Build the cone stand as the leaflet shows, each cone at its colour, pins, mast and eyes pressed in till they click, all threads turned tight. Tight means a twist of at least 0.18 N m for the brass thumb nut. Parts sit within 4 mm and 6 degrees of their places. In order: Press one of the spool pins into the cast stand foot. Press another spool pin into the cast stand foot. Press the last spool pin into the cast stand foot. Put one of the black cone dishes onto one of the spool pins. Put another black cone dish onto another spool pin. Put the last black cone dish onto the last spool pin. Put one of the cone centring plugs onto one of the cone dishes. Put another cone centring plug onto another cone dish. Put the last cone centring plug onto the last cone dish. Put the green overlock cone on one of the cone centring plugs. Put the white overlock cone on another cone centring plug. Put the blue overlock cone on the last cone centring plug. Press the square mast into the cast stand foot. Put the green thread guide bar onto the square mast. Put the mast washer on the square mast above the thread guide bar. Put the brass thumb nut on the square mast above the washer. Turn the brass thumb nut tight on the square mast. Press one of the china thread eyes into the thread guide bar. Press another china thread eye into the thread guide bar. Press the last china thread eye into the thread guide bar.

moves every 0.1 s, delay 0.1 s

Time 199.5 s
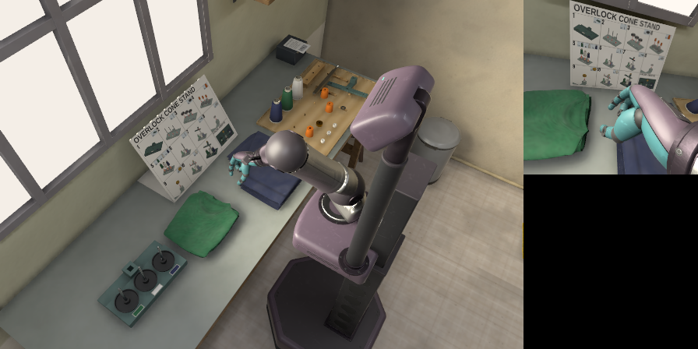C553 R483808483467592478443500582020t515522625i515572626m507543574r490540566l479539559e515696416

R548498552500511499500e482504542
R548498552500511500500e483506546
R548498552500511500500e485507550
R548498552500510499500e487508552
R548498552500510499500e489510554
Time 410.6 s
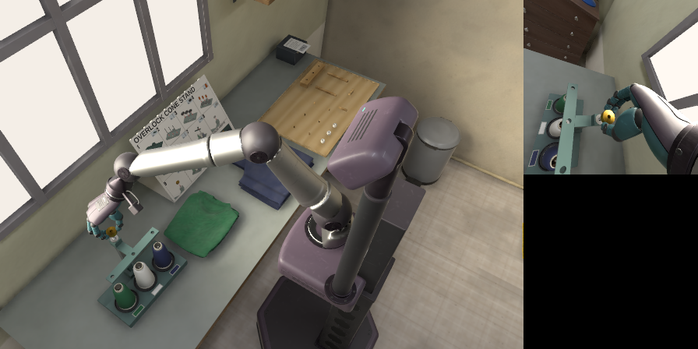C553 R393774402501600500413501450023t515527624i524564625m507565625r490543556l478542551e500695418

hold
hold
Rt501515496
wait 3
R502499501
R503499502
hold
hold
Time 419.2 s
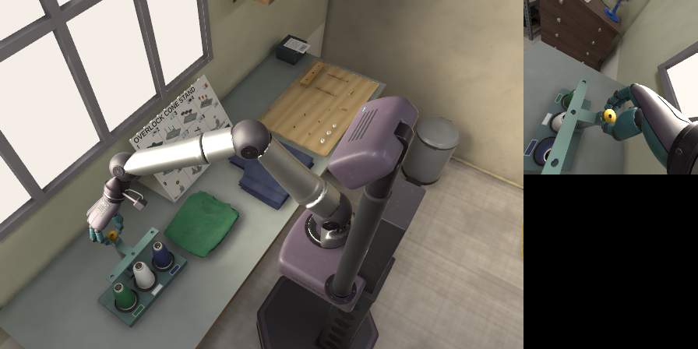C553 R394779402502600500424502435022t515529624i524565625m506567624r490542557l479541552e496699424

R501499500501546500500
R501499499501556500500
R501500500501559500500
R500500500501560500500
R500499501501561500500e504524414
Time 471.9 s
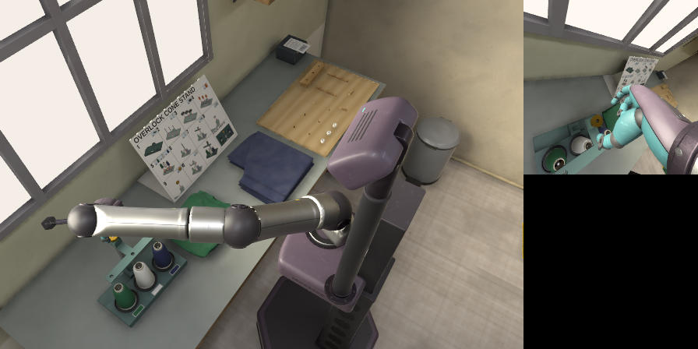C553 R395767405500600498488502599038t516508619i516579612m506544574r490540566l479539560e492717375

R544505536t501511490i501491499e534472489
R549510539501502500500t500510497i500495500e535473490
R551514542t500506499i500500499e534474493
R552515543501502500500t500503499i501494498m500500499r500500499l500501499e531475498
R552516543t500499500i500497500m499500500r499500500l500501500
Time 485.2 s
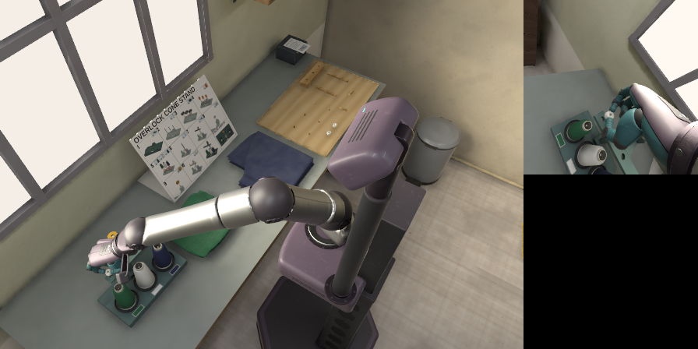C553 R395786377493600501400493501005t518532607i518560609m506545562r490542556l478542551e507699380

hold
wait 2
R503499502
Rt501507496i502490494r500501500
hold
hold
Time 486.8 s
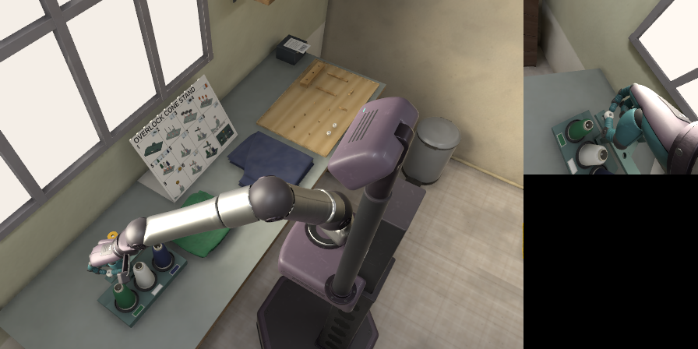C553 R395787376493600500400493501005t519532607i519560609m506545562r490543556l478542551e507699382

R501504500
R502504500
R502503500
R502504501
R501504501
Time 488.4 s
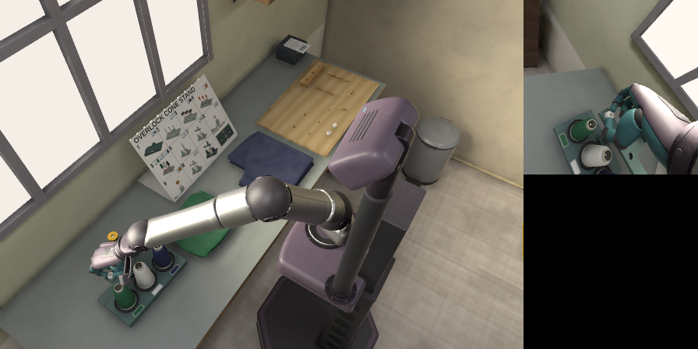C553 R395790376492600498400492501005t518532607i519560608m506545563r490543556l478542551e505700382

R502509501
hold
R503509501
hold
R502507502
R502505502
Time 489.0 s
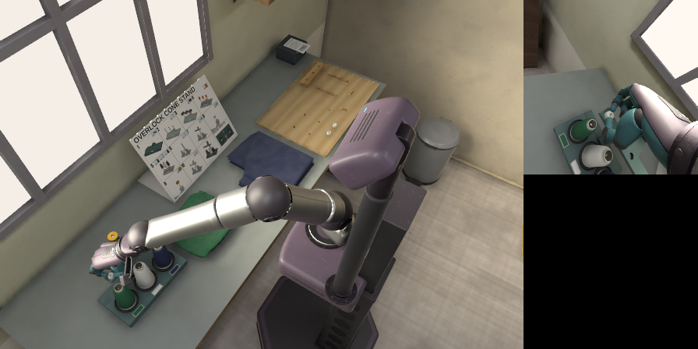C553 R395791376492600498400492501005t518532607i519560608m506545562r490543556l478542551e505700382

R501504501
hold
hold
R502504501
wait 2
R502503502t501510495i502489494
Rt501500500i500499500
R502502501t500498500i500502500
R501501501t499495500i499504500
R501493501t499492501i499510500m500499503r500499502l500499501
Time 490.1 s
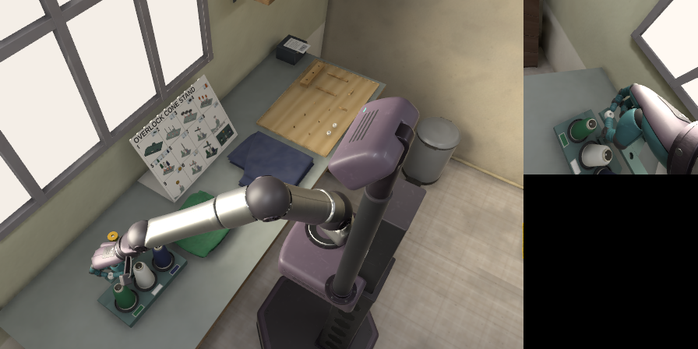C553 R395791376493600499400493501008t518530606i519562608m506545562r490543556l478542551e505700382

R502484502t499492501i498509499m500499506r500498504l500500503
R507474505500501500500t499498500i499505499r500499503l500499503
R513471511500503500500i499500499m500500506r500499506l501498506
R522474521500504500500m500500506
R531481532500505500500i500499500m500500505r500499505l500500503
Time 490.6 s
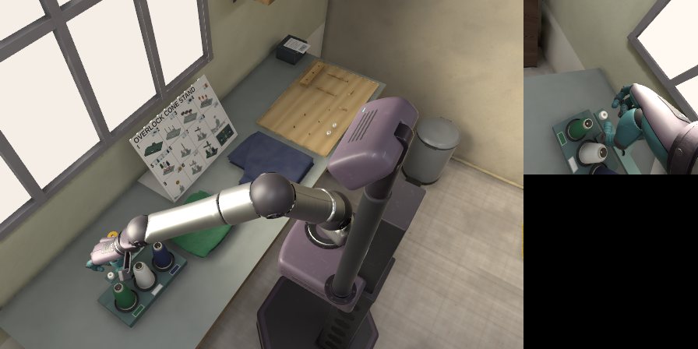C553 R398782380493600499400493504016t517525607i517569607m506543571r490541563l478539557e511695383

R540491540500506500500r500500502l500500502
R546498546500508500500r500500502
R548505548500508500500
R549509548500509500500
R548511549500509500500
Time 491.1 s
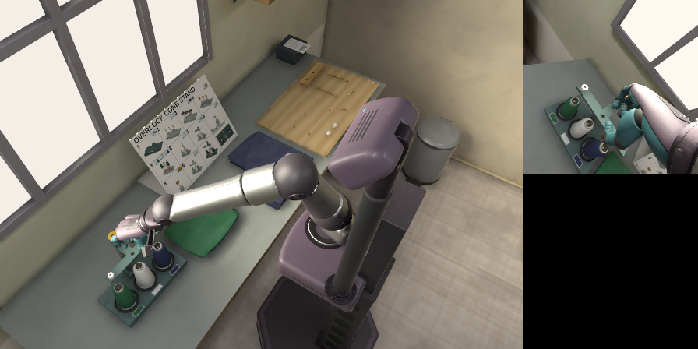C553 R417781399492600499401492515016t517525607i517569608m506543574r490540566l478539559e524686391

R548512548500510499500
R548512548500510499500
R548512548501511499500
R548511549501511500500
R548511549501512500500
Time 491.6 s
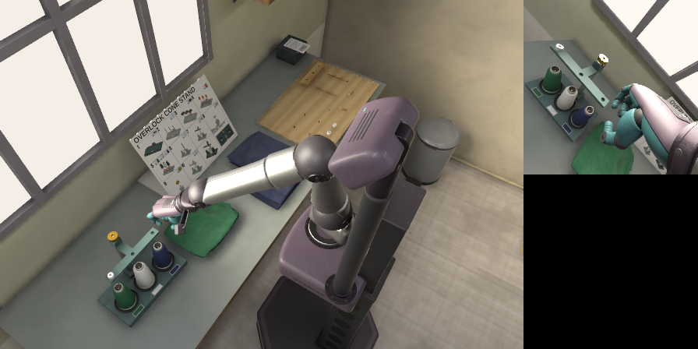C553 R435786417493600501404493528016t517525607i517569608m506543574r490540566l478539559e534681397

R548511549500512500500
R548512548500512499500
R548512548500512499500
R548512548500513499500
R548512549500513500500
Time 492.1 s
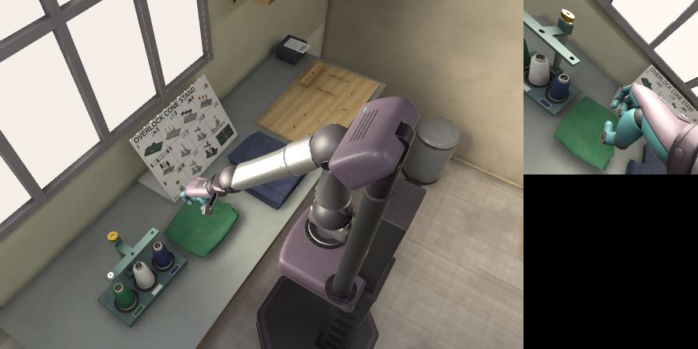C553 R457792440493600502412493546016t517525607i517569607m506543574r490540566l478539559e542679403

R548512549501513500500
R548512549501514500500
R547512548501514499500
R544511546500513499500
R541510543500512500500
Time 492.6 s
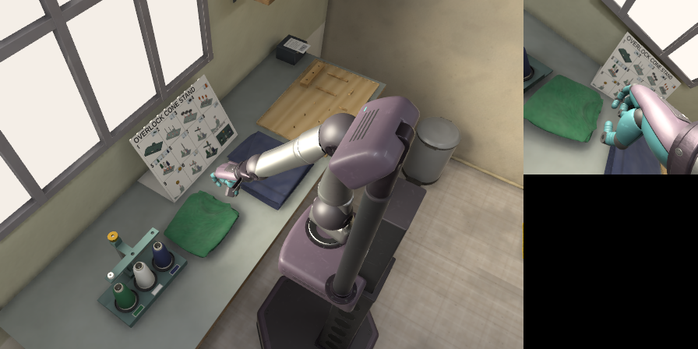C553 R477797461494600503423493563016t517525607i517569608m506543574r490540566l478539559e546677411

R540510542500512500500e494500514
R542511543501512500500e487501510
R544512544501512499500e480502511
R546512546500513499500e477503516
R547512548500513500500e473504520
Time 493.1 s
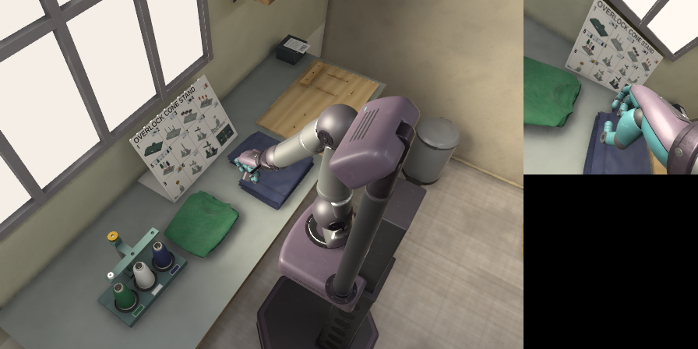C553 R495801479495600505435493576016t517525607i517569608m506543574r490540566l478539559e542678417

R548512549500514500500
R548512549500513500500
R548511549500514499500
R548511549500513499500
R548512549501513499500
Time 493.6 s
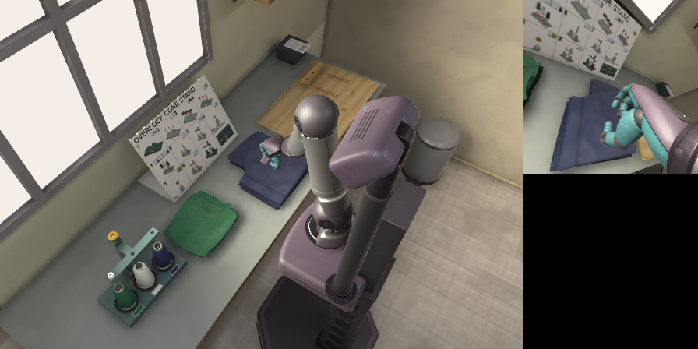C553 R515806500496600505451494587016t517525607i517569608m506543574r490540566l478539559e530681430

R548512549501513500500
R548512548501512500500e480521547
R548511548500512500500e486522547
R548511548500512499500
R548511548500512499500
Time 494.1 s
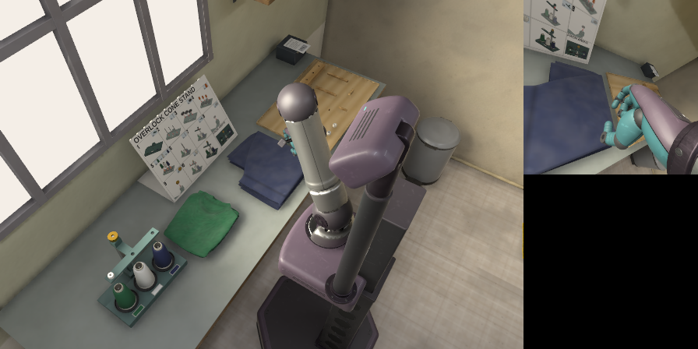C553 R533811519497600506466493594016t517525607i517569608m506543574r490540566l478539559e522690450

R548511548501511500500
R548511547501510500500
R548511547501510500500
R547512547501510500500e510529542
R547514547501509500500
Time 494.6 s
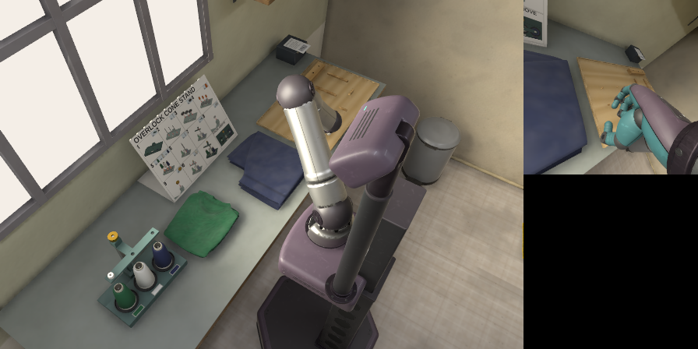C553 R555817542498600506483493598016t517525607i517569608m506543574r490540566l478539559e526701469

R546517546501509499500
R543522543500508499500
R538527537500507499500
R529530528501505500500
R520530519501504500500
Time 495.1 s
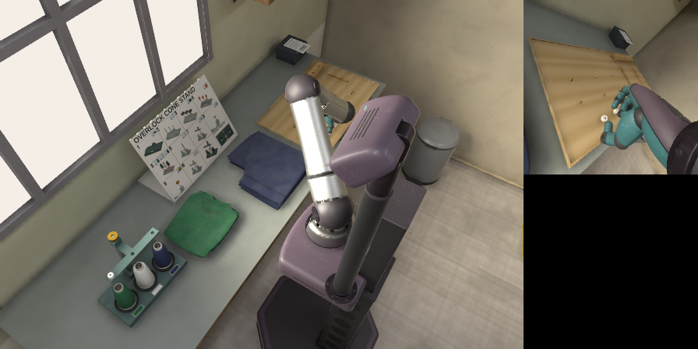C553 R572826559500600506493494600016t517525607i517569608m506543574r490540566l478539559e533716486

R510524509501503500500
R504517503
R501509500
hold
hold
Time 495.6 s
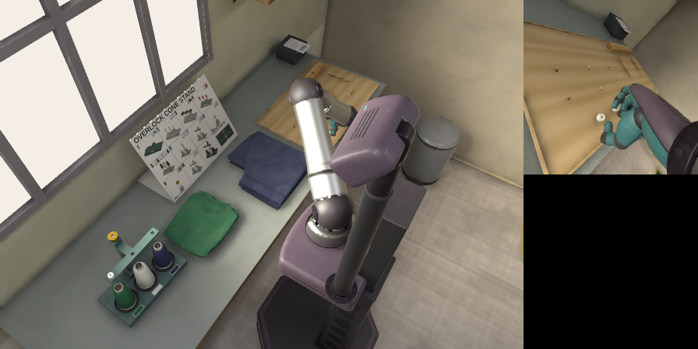C553 R576835563500600506497494600016t517525607i517569608m506543574r490540566l478539559e534722490

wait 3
R500498498
R499498498
hold
R499499498
hold
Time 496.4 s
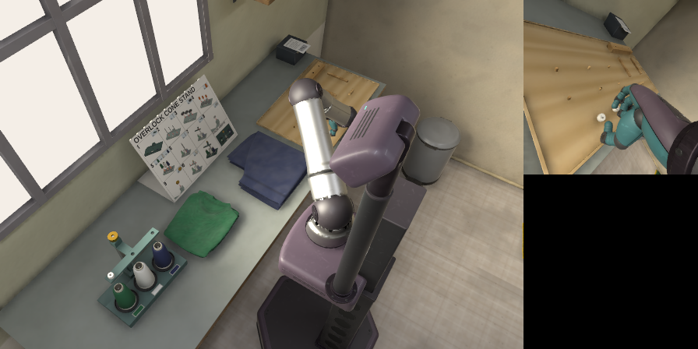C553 R575834562500600507496493600016t517525607i517569608m506543574r490540566l478539559e534722490

hold
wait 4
R500506500501501500500
R499513501
R499519500e495517508
R499518500
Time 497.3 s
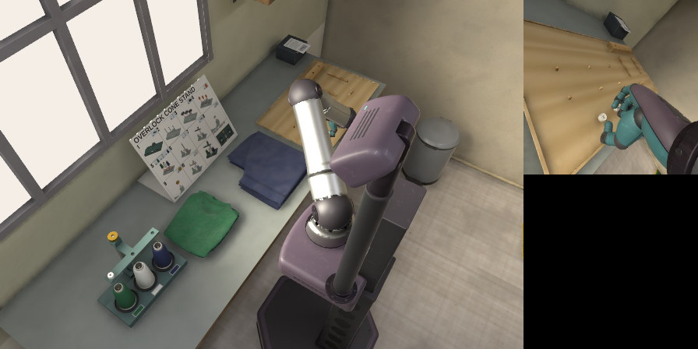C553 R575837563500600507497493600016t517525607i517569608m506543574r490540566l478539559e534725492

R500513499
R500508499
R501504499
hold
hold
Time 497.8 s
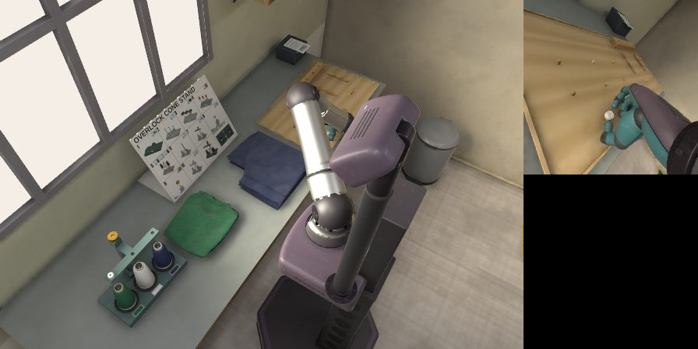C553 R575842563500600507497493600016t517525607i517569608m506543574r490540566l478539559e533729493

hold
R500499498t501505500i501495500
hold
Ri500495500
R499499499t500502500i500495500
Ri501495500
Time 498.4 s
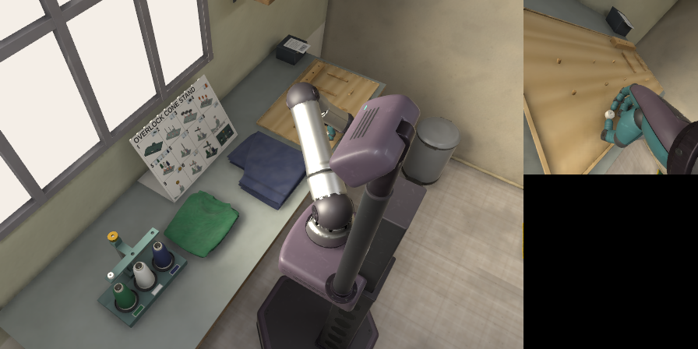C553 R575842563500600507497493600008t518530607i518564608m506543574r490540566l478539559e533729493

Rt500502500i501495500
Rt500503500i500498500
Rt500500499i500499499
Rt500503497i500496497m500500498r500500498l501500499
Rt501506496i502492496m500500497r500500497l501500497
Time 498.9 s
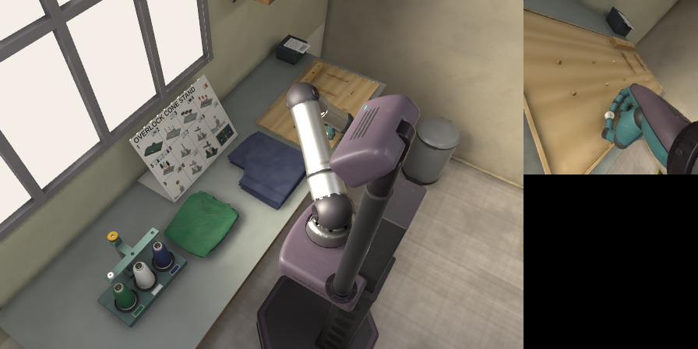C553 R575842563500600507497493600006t517531607i518560608m506543574r490540566l478539559e533729493

R501498499t501508497m500500497
R501492499i502491496m500500497r500500497l501500497
R500483498m500500497r500500497
R497471495500498500500t500508496m500500497l501501498
R492461490500497500500m500500497r500500497l500500498
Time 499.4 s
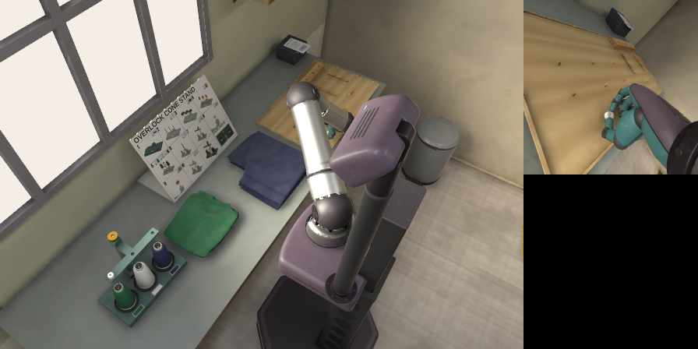C553 R574838563500600507497493600005t518532607i519560608m506544568r490540561l479540555e533725491

R482455480500495500500
R473454471500494500500m500500497r500501497l500500498
R463459462500493500500e482457460
R459465457500492500500e481460457
R455473454500491500500t501508496m500501498r500501498l500501499e482464456
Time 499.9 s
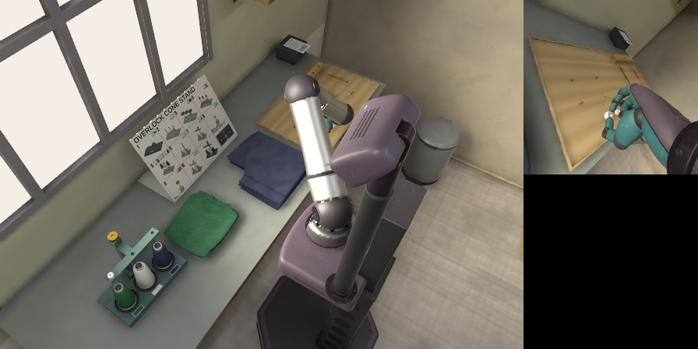C553 R565821553500600508489492599004t518532607i519560608m506544565r490541558l479540552e527707477

R454477452500490500500e486466455
R453482451499490500500e489469455
R452485451499489500500r499501499l500501499e492471454
R452487451499489501500e495474454
R452488450500489501500
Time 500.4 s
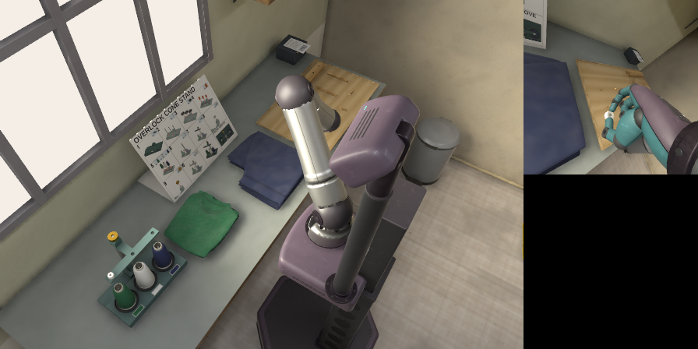C553 R544813532499600508475492596005t518532607i519560608m506545563r490542556l478541551e522694457

R453488450500489500500
R452489450499488500500
R452488451499487500500
R452488451499487501500
R453488451500487500500
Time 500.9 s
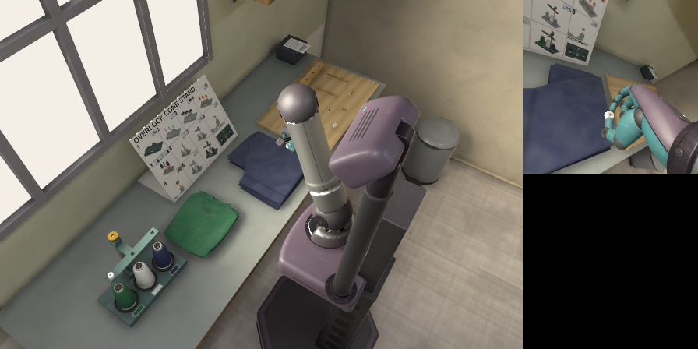C553 R523808511497600507459492591005t518532607i519560608m506545563r490542556l478542551e526684436

R453489451500487500500
R453489451500487500500
R452489451499487500500
R452488451499487500500
R453488451499487500500
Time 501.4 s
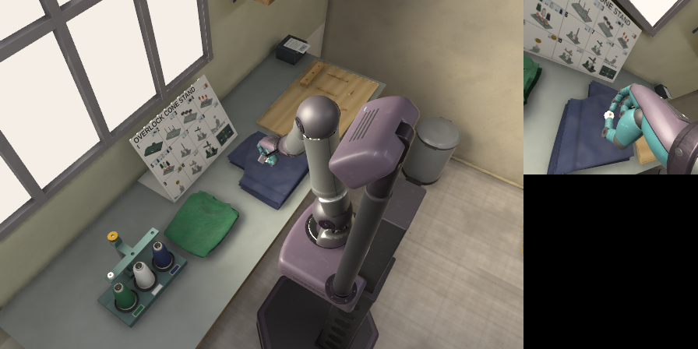C553 R500802488496600507441493580005t518532607i519560608m506545563r490542556l478542551e537679420

R455489453499487501500
R458490455500488501500
R460491458500488501500
R460490459500489500500
R460490459499489500500
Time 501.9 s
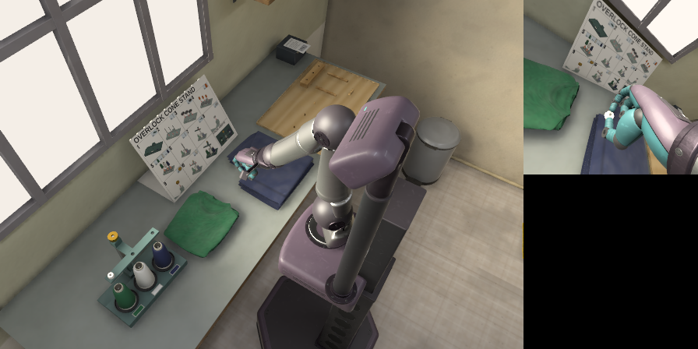C553 R482798470495600506427492568005t518532607i519560608m506545563r490542556l478542551e543678412

R458489456499488500500
R455488454499488501500
R453488452500487500500
R452487451500488500500
R453488451500488500500
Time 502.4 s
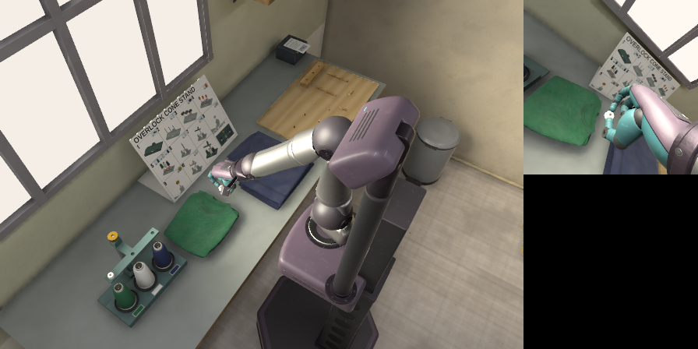C553 R462793450495600505416493554005t518532607i519560608m506545563r490542556l478542551e540679404

R453487451499488501500
R453488452499488501500
R453487452499488501500
R453488452500489500500
R453487452500490500500e481506491
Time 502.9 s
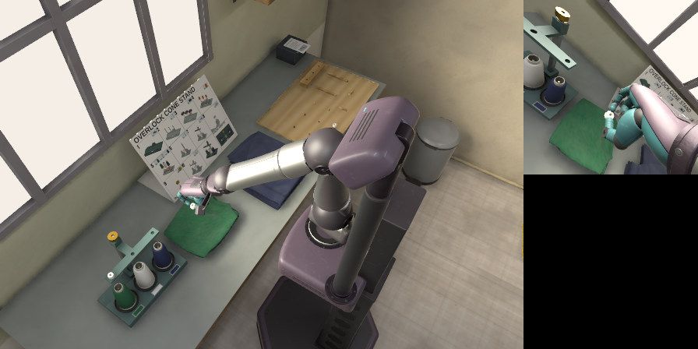C553 R441788429494600503408493539005t518532607i519560608m506545563r490542556l478542551e535681398

R453488452500490500500e479507491
R453488452499491501500
R453488452499491501500
R454489452499492501500
R456492455500493500500
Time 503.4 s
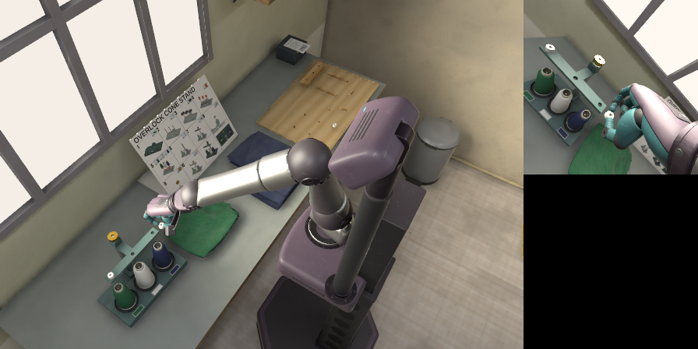C553 R423784410494600502404493527005t518532607i519560608m506545563r490542556l478542551e525685393

R461497460500494500500
R469503468500495501500
R478508477
R488509486500498501500
R495508494
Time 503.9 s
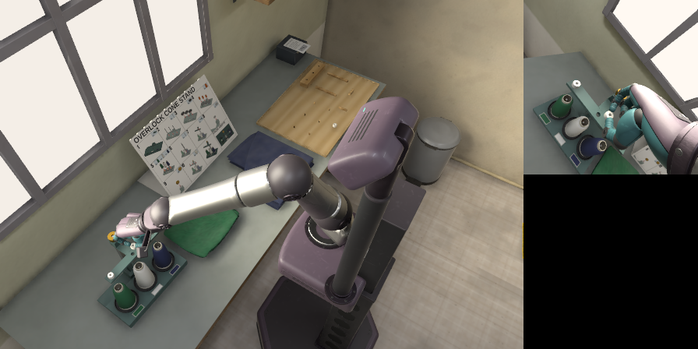C553 R408785395493600502402493520005t518532607i519560608m506545563r490542556l478542551e515691387

hold
R501502500
Rt502508496r500501500
hold
hold
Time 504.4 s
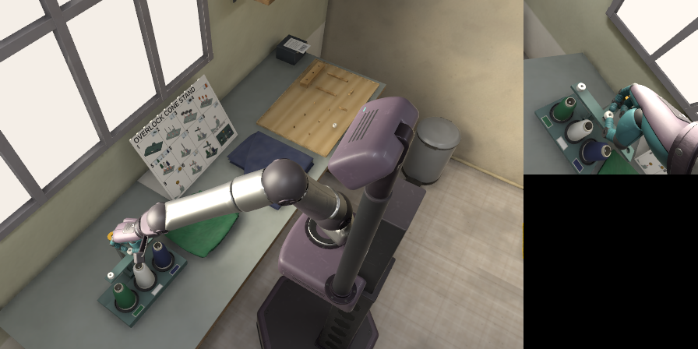C553 R407786394493600502402493519005t518532607i519560608m506545563r490543556l478542551e514692387

hold
hold
R502499501
R503499502
hold
hold
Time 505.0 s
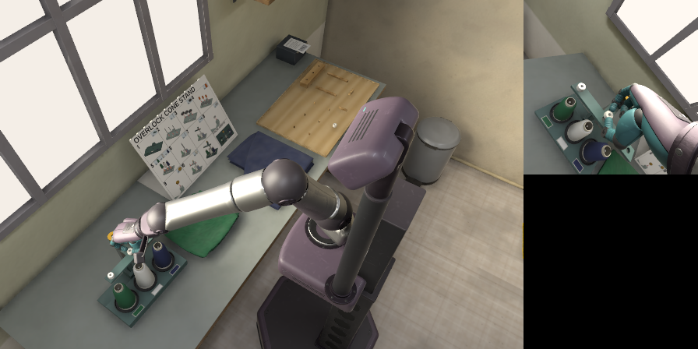C553 R407786394493600502402493519005t519532607i519560608m506545563r490543556l478542551e514691387

hold
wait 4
R501499501499499500500
R501500501
R502501501498500500500
R502502501498500500500
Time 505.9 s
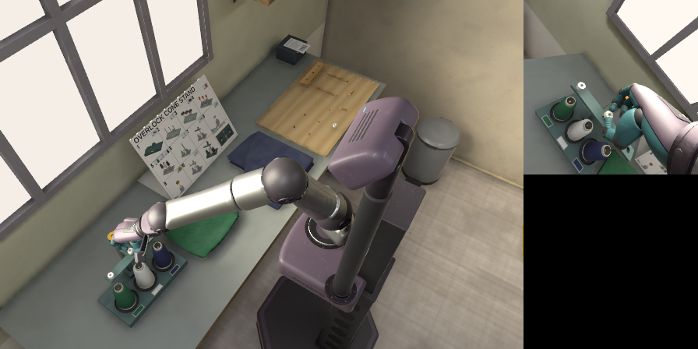C553 R407787394493600501402493519005t519532607i519560608m506545563r490543556l478542551e514691388

R502503501498500500500
R501503501
R501504501499500500500
R502504500
R502504500
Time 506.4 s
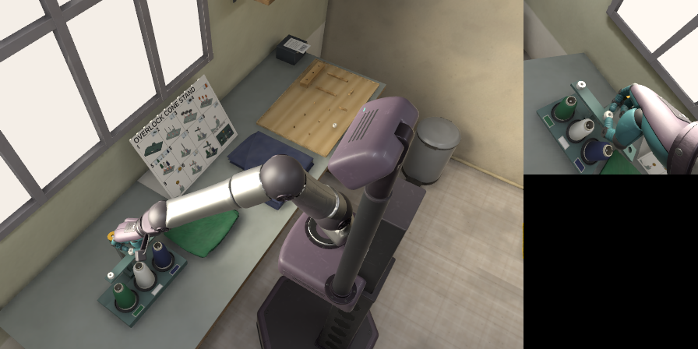C553 R407788394493600499402494519005t519532607i519560608m506545563r490543556l478542551e513691390

R502505500
R501506500
R501499501
hold
hold
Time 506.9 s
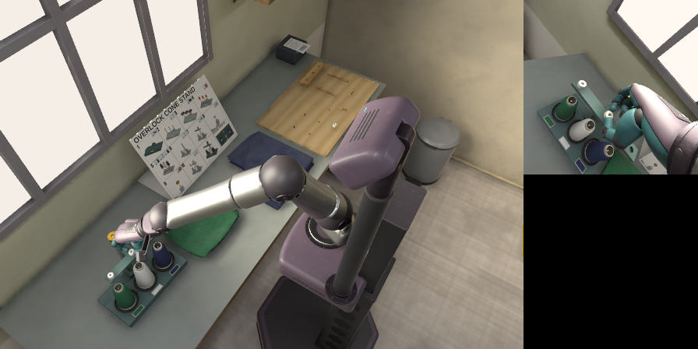C553 R407789394493600499402494519005t519532607i519559607m506545563r490543556l478542551e513691390

hold
hold
hold
R502496500
R502493500
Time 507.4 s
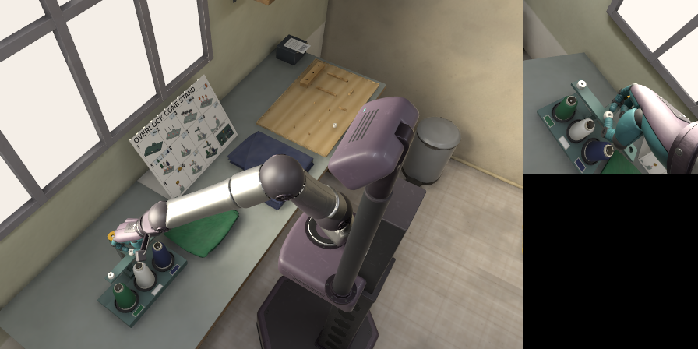C553 R407788395493600499402494519005t519532607i519559608m506545563r490543556l478542551e513691390

hold
R501495500
hold
hold
hold
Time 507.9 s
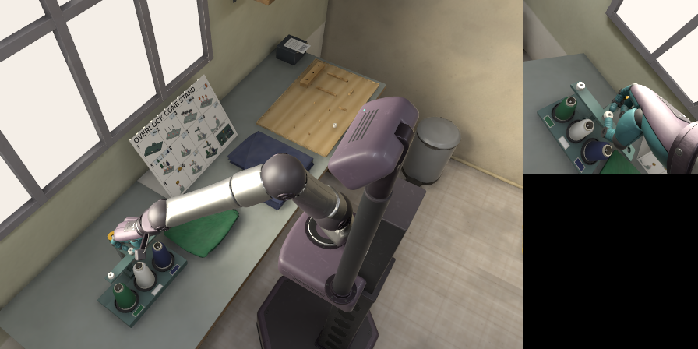C553 R407787394494600499402494519005t519532607i519559608m506545563r490543556l478542551e514691390

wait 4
R502500501499500501500
R502502501498500501500
R502503501
R501504501
R501504500
R501505500t499508496
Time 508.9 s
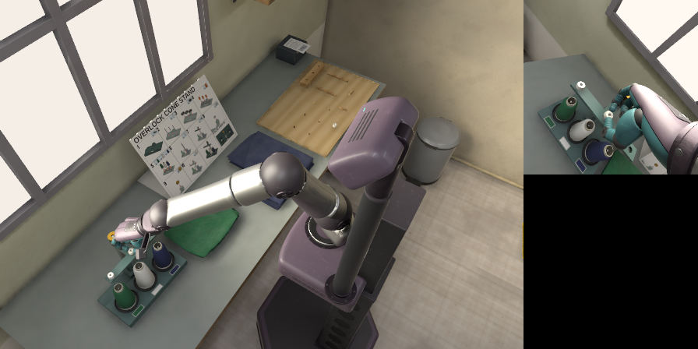C553 R407788395493600497402493519005t519532607i519559608m506545563r490543556l478542551e513691391

R502505500
R501499500
hold
R501499501
hold
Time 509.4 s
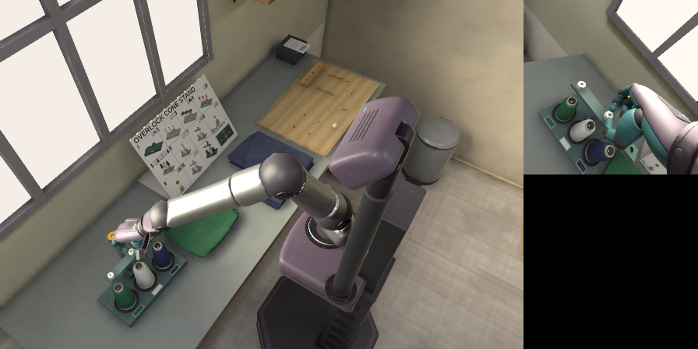C553 R407788394493600497402493519005t518532607i519559608m506545563r490543556l478542551e513691391

hold
hold
R502499500
R502496500
R502493500
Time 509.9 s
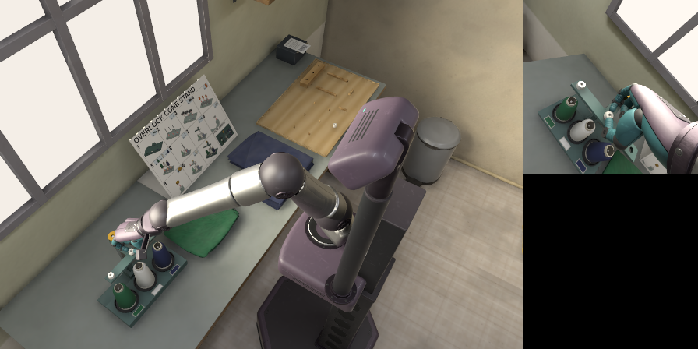C553 R407788395493600497402494519005t518532607i519559608m506545563r490543556l478542551e513691391

hold
R501495501
hold
hold
hold
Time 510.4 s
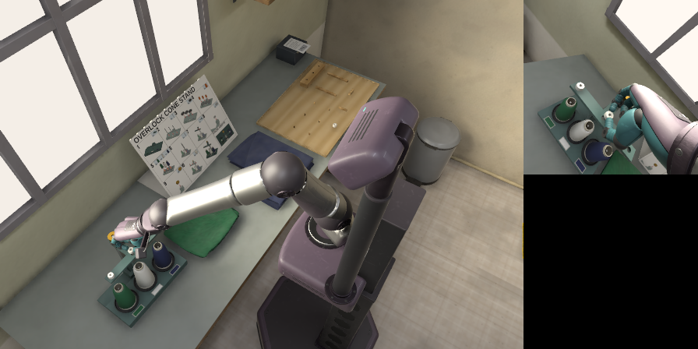C553 R407787395493600497402493519005t518532607i519559608m506545563r490543556l478542551e514690391

hold
hold
R502499500
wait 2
R501500500499500500500
R501501499498500499500
R501502499
R501503500
R502504501
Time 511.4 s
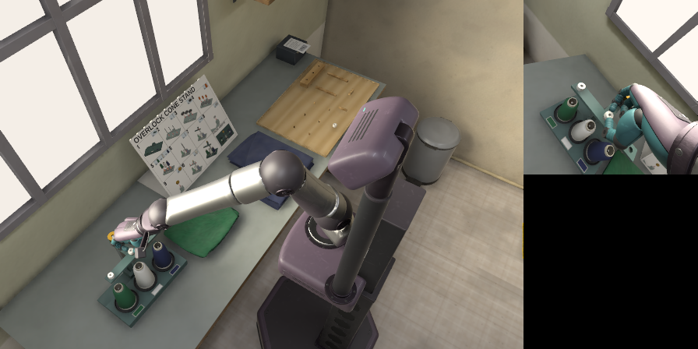C553 R407788394494600495402495519005t518532607i519559608m506545563r490543556l478542551e513690392

R502504500
R502503500
R501499500
hold
hold
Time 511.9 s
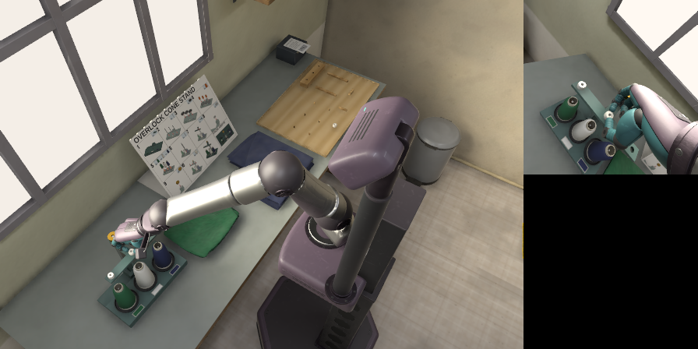C553 R407788394494600495402495519005t518532607i519559608m506545563r490543556l478542551e512691392

hold
hold
Rt502508496
hold
R502500500
R502501500
